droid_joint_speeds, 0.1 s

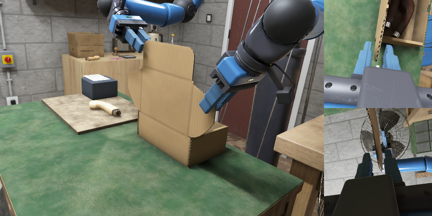R joints 1 32 64 62 -93 95, 624 -24 1099, 0 88 -47, -100 0 0, 24. L joints 15 37 53 35 -98 -102, 624 231 1006, 0 -59 -81, -100 0 0, 24. Torso joints 831. Base. Camera 1055 574 1179, -61 -72 -33, -77 63 6

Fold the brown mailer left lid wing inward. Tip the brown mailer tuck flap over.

[-0.03, 0.00, -0.04, 0.00, 0.03, -0.02, 1.00, -0.02, -0.01, -0.01, 0.00, 0.02, 0.00, 1.00, 0.000, 0.000, 0.000, 0.00]
